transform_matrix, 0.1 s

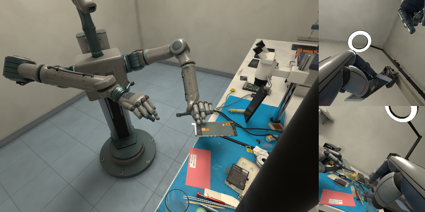R 622 130 193, 52 41 -75, 69 32 65, 4, tips 15 29 121, 16 61 122, 6 36 86, -9 31 78, -18 32 70. L 685 282 155, 93 -37 -4, -2 5 -100, 0, tips 15 -42 120, 23 -53 121, 6 -54 121, -8 -29 64, -17 -31 56. Camera 1022 18 582, -74 24 -63, 37 93 -7
right matrix: -0.503 0.693 0.516 0.622 0.856 0.318 0.407 0.130 0.118 0.646 -0.754 0.193; gripper: 0.004; thumb: 0.015 0.029 0.121; index: 0.016 0.061 0.122; middle: 0.006 0.036 0.086; ring: -0.009 0.031 0.078; little: -0.018 0.032 0.070
left matrix: -0.370 -0.017 0.929 0.685 -0.928 0.051 -0.368 0.282 -0.041 -0.999 -0.035 0.155; gripper: 0.000; thumb: 0.015 -0.042 0.120; index: 0.023 -0.053 0.121; middle: 0.006 -0.054 0.121; ring: -0.008 -0.029 0.064; little: -0.017 -0.031 0.056

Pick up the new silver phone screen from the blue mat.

right matrix: -0.538 0.613 0.578 0.637 0.834 0.289 0.470 0.150 0.121 0.735 -0.667 0.200; gripper: 0.000; thumb: 0.016 0.033 0.121; ring: -0.009 0.031 0.077; little: -0.017 0.032 0.070
left matrix: -0.319 -0.001 0.948 0.713 -0.947 0.050 -0.318 0.274 -0.047 -0.999 -0.017 0.163; thumb: 0.021 -0.074 0.100; index: 0.019 -0.034 0.112; middle: 0.005 -0.040 0.112; little: -0.016 -0.030 0.057
